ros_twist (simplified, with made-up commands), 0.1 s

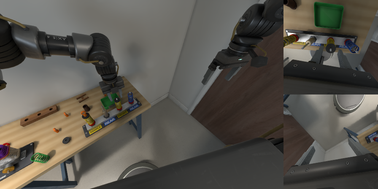R 376 -416 304, 0 0 -100, 0 100 0, 110. L 517 40 148, 0 -1 -100, 25 -97 1, 47. Base. Camera 127 -19 583, 64 -16 -75, -23 -97 0

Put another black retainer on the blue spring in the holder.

right_twist: {linear: {x: 0.000, y: 0.000, z: 0.000}, angular: {x: 0.00, y: 0.00, z: 0.00}}
right_gripper: {position: 0.110}
left_twist: {linear: {x: -0.047, y: 0.112, z: 0.131}, angular: {x: 0.00, y: 0.00, z: 0.00}}
left_gripper: {position: 0.052}
cmd_vel: {linear: {x: 0.000, y: 0.000}, angular: {z: 0.00}}
